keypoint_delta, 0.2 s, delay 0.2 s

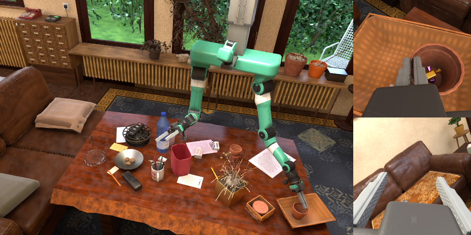R -34 1000 1156, -66 2 -75, -61 58 55, 80. L 822 1335 993, 37 64 -67, -85 -6 -53, 4. Base. Camera 1417, 3 59 81, 100 -5 0

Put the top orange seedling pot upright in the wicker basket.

R500500500 L500500500475498484525502516 B500500500
